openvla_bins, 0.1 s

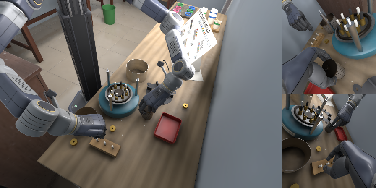R -172 143 572, -10 63 77, 89 -29 35, 7, tips 15 31 124, 15 62 125, 6 44 75, -10 40 66, -22 39 59. L 37 66 710, -10 63 77, 85 -34 39, 47, tips 15 -15 124, 24 -77 125, 6 -77 125, -10 -42 56, -22 -41 51. Base. Camera 649, 10 -63 -77

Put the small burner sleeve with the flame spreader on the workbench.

128 132 132 129 128 128 19 128 128 128 128 128 128 128 128 128 128 128 128 128 128 128 128 128 128 128 128 128 87 128 128 128 128 128 128 128 128 128 128 128 128 128 128 128 128 128 128
